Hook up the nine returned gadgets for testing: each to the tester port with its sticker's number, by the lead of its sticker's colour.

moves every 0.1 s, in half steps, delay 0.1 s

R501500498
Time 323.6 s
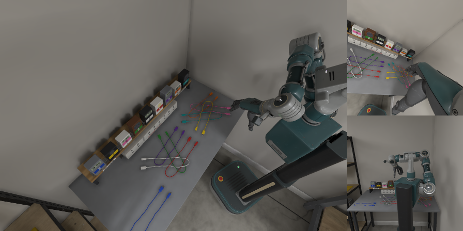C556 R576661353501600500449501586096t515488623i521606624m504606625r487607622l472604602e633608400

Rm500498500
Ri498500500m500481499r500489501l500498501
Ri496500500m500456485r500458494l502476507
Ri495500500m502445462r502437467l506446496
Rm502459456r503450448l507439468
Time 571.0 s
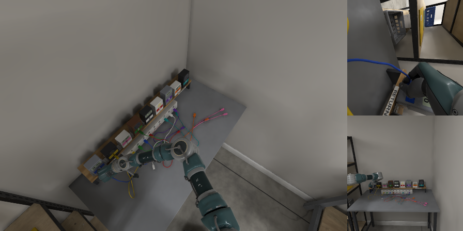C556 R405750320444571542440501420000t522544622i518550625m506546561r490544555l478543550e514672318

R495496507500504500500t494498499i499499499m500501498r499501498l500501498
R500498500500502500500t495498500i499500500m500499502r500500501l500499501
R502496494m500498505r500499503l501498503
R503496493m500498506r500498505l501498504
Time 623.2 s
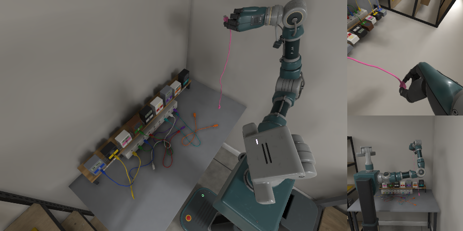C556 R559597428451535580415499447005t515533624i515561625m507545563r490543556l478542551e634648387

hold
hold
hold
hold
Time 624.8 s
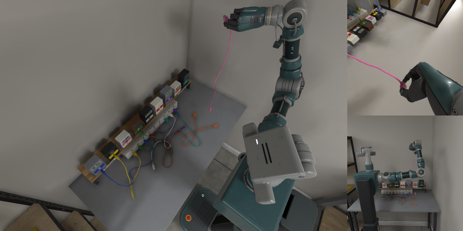C556 R559597428451535580415499447005t514533624i515562625m507545563r490543556l478542551e634648387

hold
hold
hold
hold
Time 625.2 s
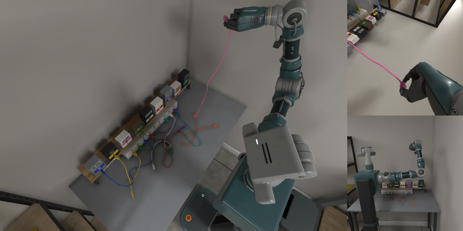C556 R559597428451535580415499447005t514533624i515562625m507545563r490543556l478542551e634648387

hold
hold
hold
hold
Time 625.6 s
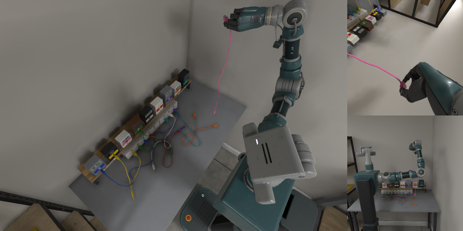C556 R559597428451535580415499447005t514533624i515562625m507545563r490543556l478542551e634648387

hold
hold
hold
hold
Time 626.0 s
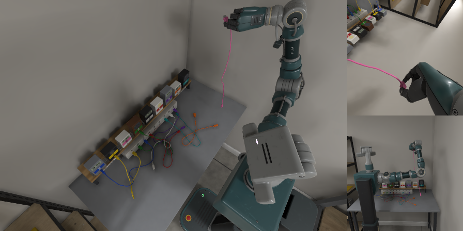C556 R559597428451535580415499447005t514533624i515562625m507545563r490543556l478542551e634648387

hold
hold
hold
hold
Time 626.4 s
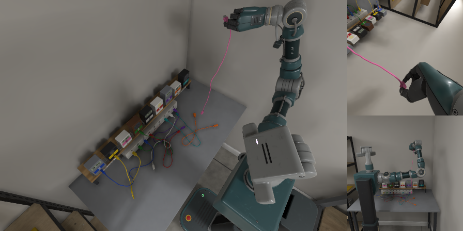C556 R559597428451535580415499447005t514533624i515562625m507545563r490543556l478542551e634648387

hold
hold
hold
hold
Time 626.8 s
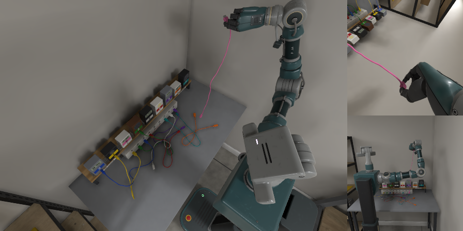C556 R559597428451535580415499447005t514533624i515562625m507545563r490543556l478542551e634648387

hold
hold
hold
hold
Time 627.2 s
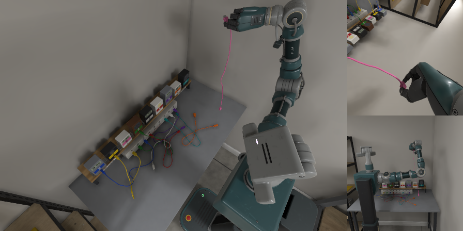C556 R559597428451535580415499447005t514533624i515562625m507545563r490543556l478542551e634648387

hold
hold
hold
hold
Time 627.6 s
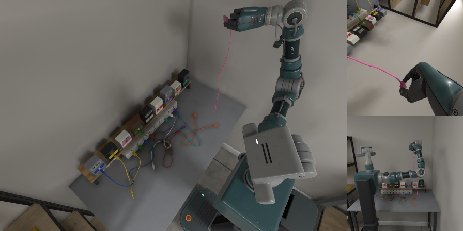C556 R559597428451535580415499447005t514533624i515562625m507545563r490543556l478542551e634648387

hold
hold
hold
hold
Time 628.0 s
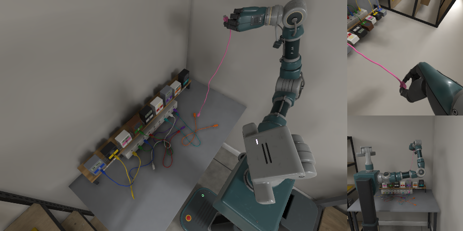C556 R559597428451535580415499447005t514533624i515562625m507545563r490543556l478542551e634648387

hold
Rt502509498i501492498
hold
hold
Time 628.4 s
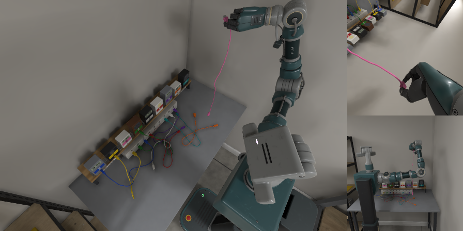C556 R559597428451535580415499447005t514533624i515562625m507545563r490543556l478542551e634648387

hold
hold
hold
hold
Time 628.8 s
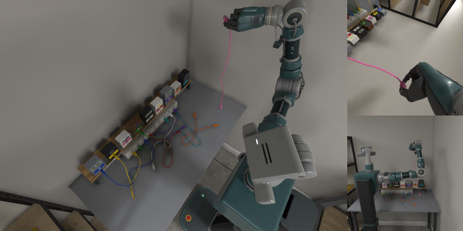C556 R559597428451535580415499447005t515534624i515562625m507545563r490543556l478542551e634648387

hold
hold
hold
hold
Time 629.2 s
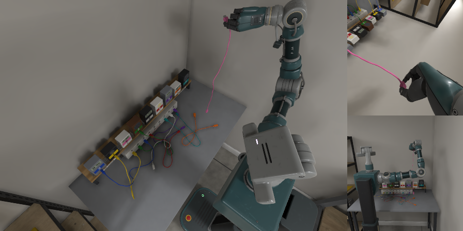C556 R559597428451535580415499447005t515534624i515562625m507545563r490543556l478542551e634648387

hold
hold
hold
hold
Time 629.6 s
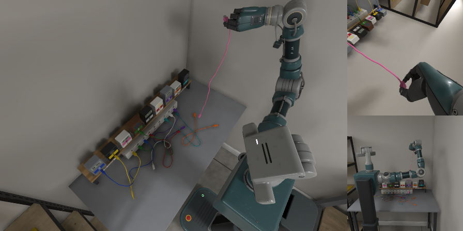C556 R559597428451535580415499447005t515534624i515562625m507545563r490543556l478542551e634648387

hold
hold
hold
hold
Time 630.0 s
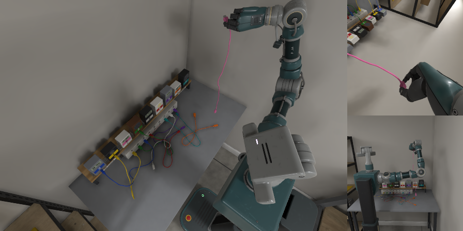C556 R559597428451535580415499447005t515534624i515562625m507545563r490543556l478542551e634648387

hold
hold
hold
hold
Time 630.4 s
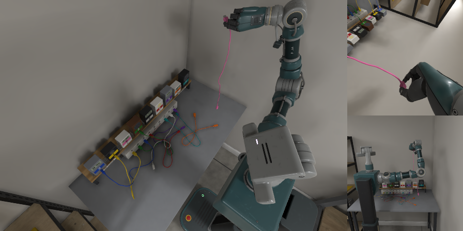C556 R559597428451535580415499447005t515534624i515562625m507545563r490543556l478542551e634648387

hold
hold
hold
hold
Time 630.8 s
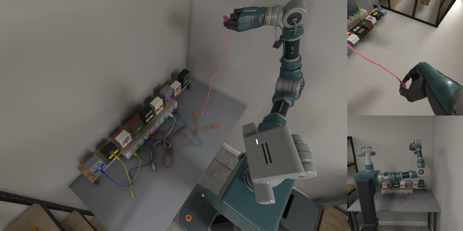C556 R559597428451535580415499447005t515534624i515562625m507545563r490543556l478542551e634648387

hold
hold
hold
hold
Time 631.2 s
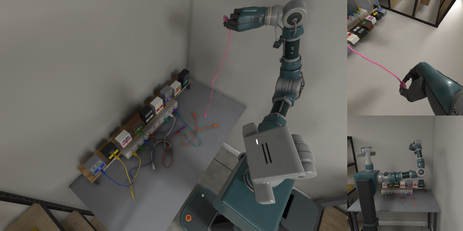C556 R559597428451535580415499447005t515534624i515562625m507545563r490543556l478542551e634648387

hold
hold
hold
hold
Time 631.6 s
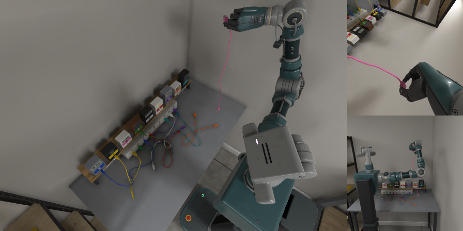C556 R559597428451535580415499447005t515534624i515562625m507545563r490543556l478542551e634648387

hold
Rt500508497i502491497
hold
hold
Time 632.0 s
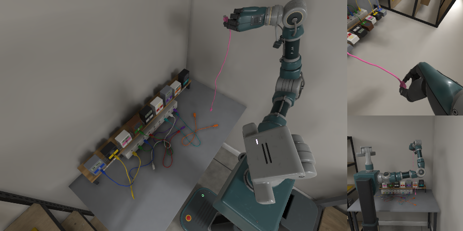C556 R559597428451535580415499447005t515534624i516562625m507545563r490543556l478542551e634648387

hold
hold
hold
hold
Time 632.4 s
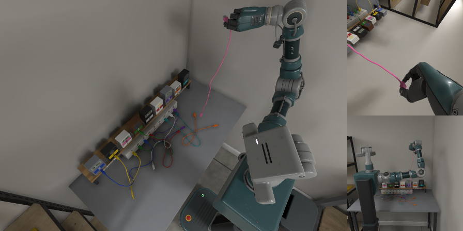C556 R559597428451535580415499447005t514533623i516562625m507545563r490543556l478542551e634648387

hold
hold
hold
hold
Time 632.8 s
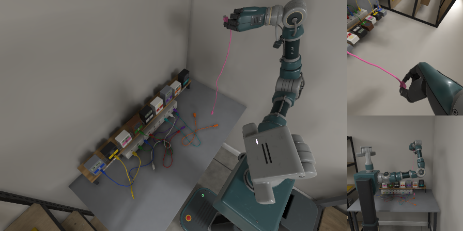C556 R559597428451535580415499447005t514533623i516562625m507545563r490543556l478542551e634648387

hold
hold
hold
hold
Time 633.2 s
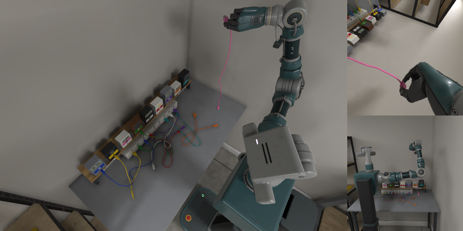C556 R559597428451535580415499447005t514533623i516562625m507545563r490543556l478542551e634648387

Rt502509498
hold
hold
hold
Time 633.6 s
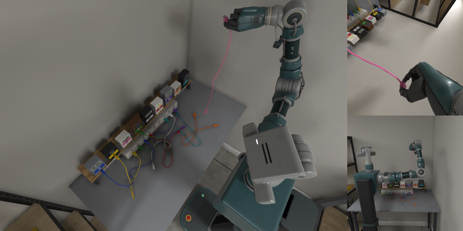C556 R559597428451535580415499447005t515533624i516562625m507545563r490543556l478542551e634648387

hold
hold
hold
hold
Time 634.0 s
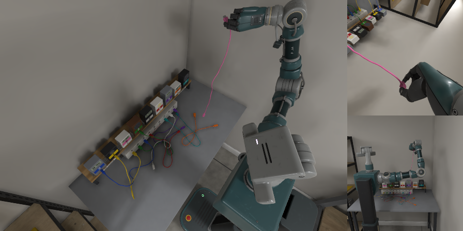C556 R559597428451535580415499447005t515533624i516562625m507545563r490543556l478542551e634648387

hold
hold
hold
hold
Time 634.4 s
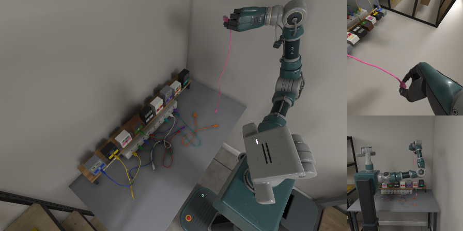C556 R559597428451535580415499447005t515533624i516562625m507545563r490543556l478542551e634648387

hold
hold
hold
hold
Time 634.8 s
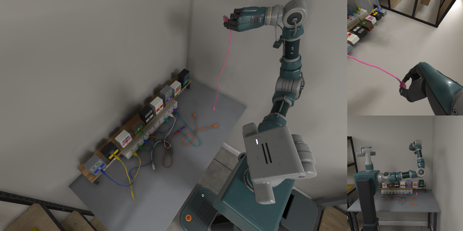C556 R559597428451535580415499447005t515533624i516562625m507545563r490543556l478542551e634648387

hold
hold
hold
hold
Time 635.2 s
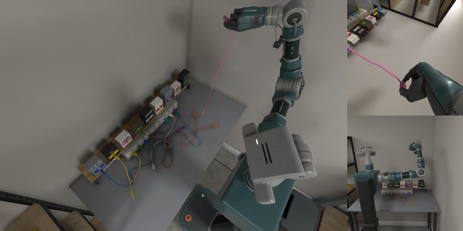C556 R559597428451535580415499447005t515533624i516562625m507545563r490543556l478542551e634648387

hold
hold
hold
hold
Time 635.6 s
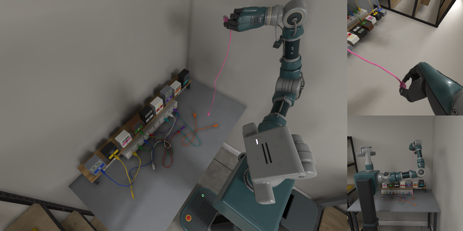C556 R559597428451535580415499447005t515533624i516562625m507545563r490543556l478542551e634648387

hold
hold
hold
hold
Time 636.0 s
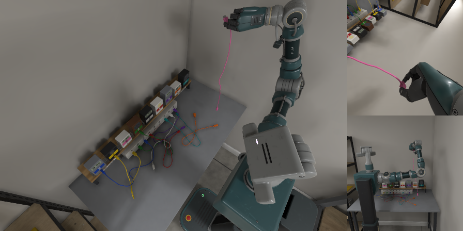C556 R559597428451535580415499447005t515533624i516562625m507545563r490543556l478542551e634648387

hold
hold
B498506508
Rt502509497i500492498 B494517523
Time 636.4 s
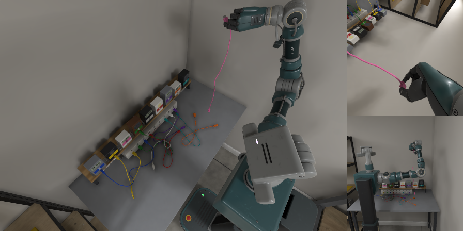C556 R559597428451535579415499447005t515533624i516562625m507545563r490543556l478542551e633648386

B489530542
B484540556
B482545562
B483544559
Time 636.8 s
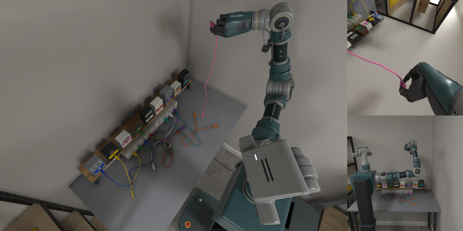C556 R535597411441535572423500437005t516534624i515563625m507545563r490543556l478542551e611648378

B487536550
B491524534
B496510515
hold
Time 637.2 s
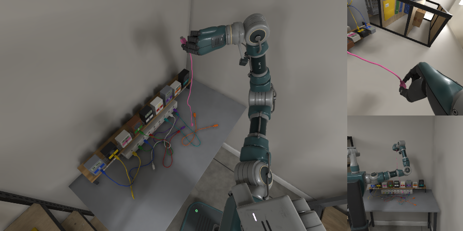C556 R513597389432535564431500427004t516534623i515563625m507545563r490543556l478542551e596649369

hold
hold
Rt500508498
hold
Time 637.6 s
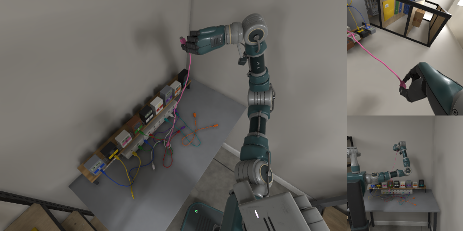C556 R514597393432535564431499427004t516534623i515563625m507545563r490543556l478542551e597648370

hold
hold
R504500500
hold
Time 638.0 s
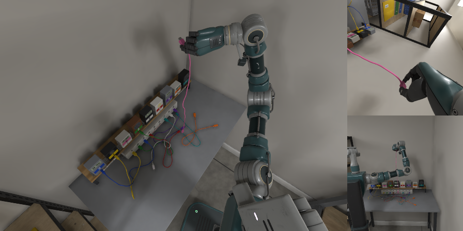C556 R514597391432535564431499427005t515534624i515563625m507545563r490543556l478542551e596648370

hold
hold
hold
hold
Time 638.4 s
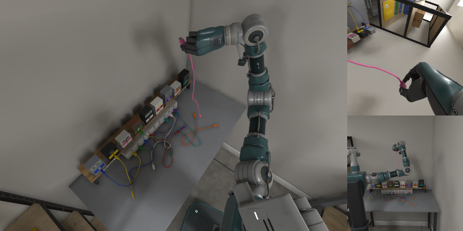C556 R514597391432535564431499427005t515534624i515563625m507545563r490543556l478542551e596648370

R496502479500494500500t499508497
R488506461498488499500
R481510441499482497500
R475512423499476497500
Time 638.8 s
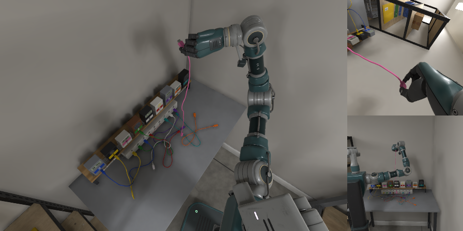C556 R512598386428536560436499424005t514534623i515563625m507545563r490543556l478542551e596649370

R467518405497468497500
R461522392498462495500t501509498i502489497
R458524384498460495500
R455524381498460495500t501511497i502487496
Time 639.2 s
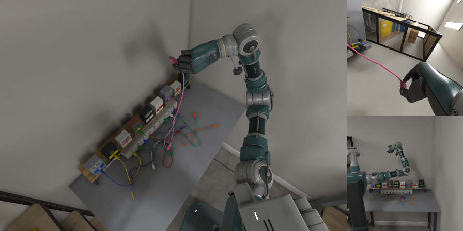C556 R504602365417539541456500410005t514534624i515562625m507545563r490543556l478542551e594648371

R453524380499458493500t502514495i502486495
R454524378499458493500t502516494i502484494e463486507
R453524380498458495500t503518493i503482493e459482505
R455522381500458496500t503516494i503484494
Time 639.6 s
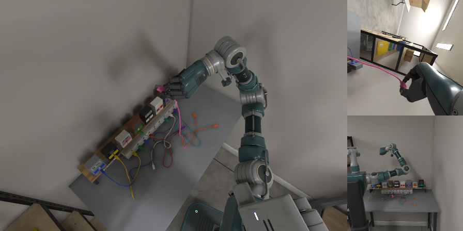C556 R493608339411543514484500401004t514534623i515562625m507545563r490543556l478542551e585645372

R453524380500458494500t503518493i503482493
R453524380500458494500t502511496i502488496
R452524382500460494500t501508498i501492498
R456526388501462496500
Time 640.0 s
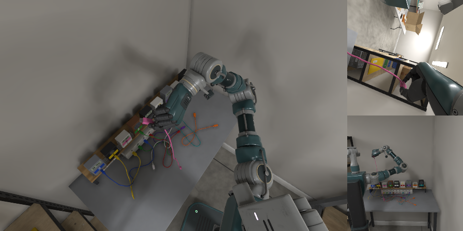C556 R483613313413547487514500401004t514534623i515562625m507545563r490543556l478542551e567641373

R465538404501468496500
R474552425501474498500
R484570453501484498500
R496586479
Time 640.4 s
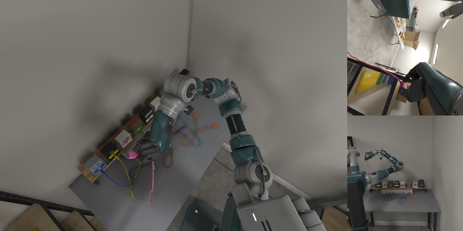C556 R475623294419550469535500406005t514534624i515562625m507545563r490543556l478542551e555643371

R510600506500502500500
R526604527501506498500
R544598552501514496500
R555590567502518494500t502511497i502489497
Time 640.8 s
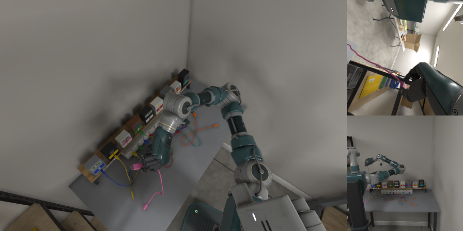C556 R478644298419551471533500406005t514534624i515562625m507545563r490543556l478542551e571653374

R562582576502522494500t502513496i502486496
R563580579502522494500t502515495i502484495
R563578579500522494500t502517494i503482493
R561578578501522492500t502519492i503480492e630488449
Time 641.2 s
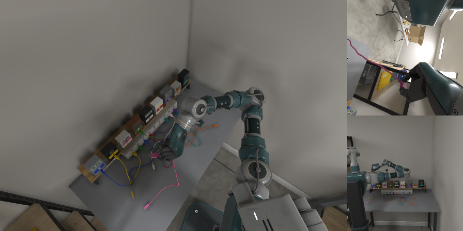C556 R492662315417554485518500402004t514534624i515562625m507545563r490543556l478542551e602655368

R561578580501522492500t503520492i504479492e615486443
R562578581500522494500i504480492e600490439
R562576583500522494500
R560578582500522494500
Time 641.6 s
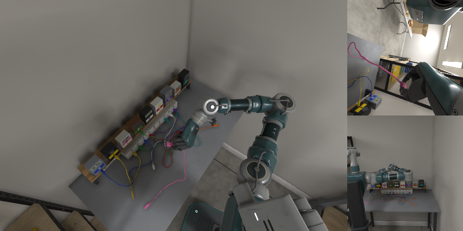C556 R505679334418557498501499400004t514535623i517561625m507545563r490543556l478542551e624652356

R547586581501522492500
R528592582501524492500
R497596577501524492500e492506510
R471600572499524491500
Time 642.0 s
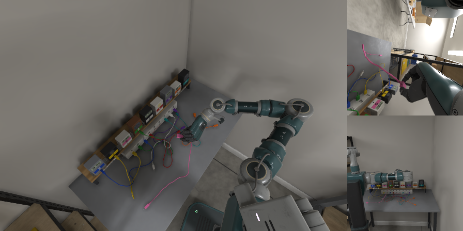C556 R514698352422561512484500401003t514535623i518561625m507545563r490543556l478542551e628651352

R454602568499522491500
R448602565499522491500
R445600562499522493500
R446600560499522493500
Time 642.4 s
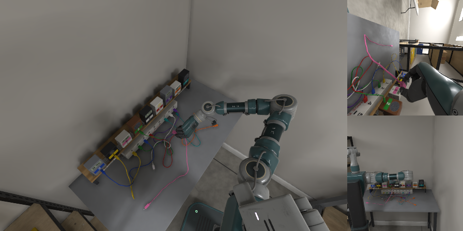C556 R505721368429566523469500405003t514535623i518561625m507545563r490543556l478542551e614655363

R446600560499522493500
R444598559498522495500
R441598556497524497500t504520493
R439596551497524497500
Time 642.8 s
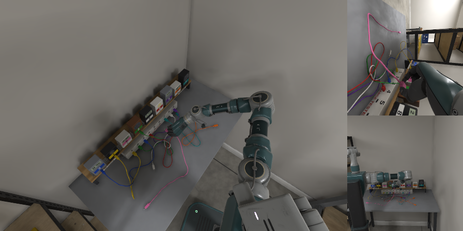C556 R494743382436570533454500411004t514535623i518561625m507545563r490543556l478542551e595662371

R445584541499522497500
R451568530500520500500
R464550520501516503500
R474534511501512503500
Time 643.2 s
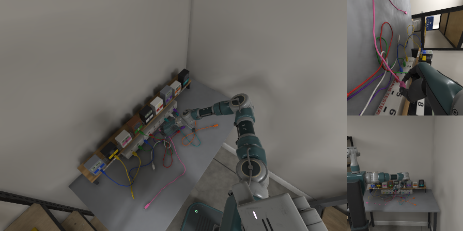C556 R484760391443571541441500419004t515534624i518561625m507545563r490543556l478542551e581671372

R485516505t504517494i500483494
R494502500500502500500t503510497i499490497
Rt503508498i500492498
hold
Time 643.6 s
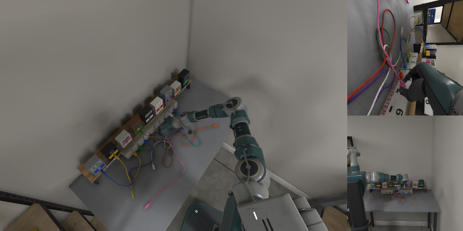C556 R481764393444571544438500421004t517534624i515562625m507545563r490543556l478542551e579674372

R501498496
R501500498t500508497i501492497
R500512500498496495500
R497524503496492488500t499507498
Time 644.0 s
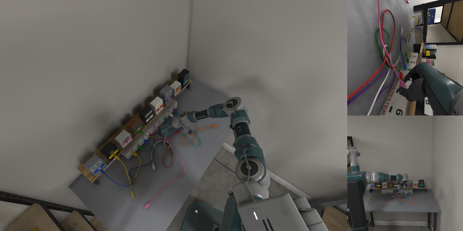C556 R481764393444571543439500421005t517534624i515562625m507545563r490543556l478542551e577674372

R491528507495492485500i501493498
R487526510495494485500e442504500
R487516510497496490500
R491502507
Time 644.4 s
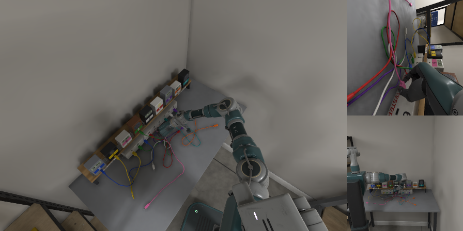C556 R479771395450578538443503418005t517533624i515562625m507545563r490543556l478542551e567674372

R497498503
hold
hold
hold
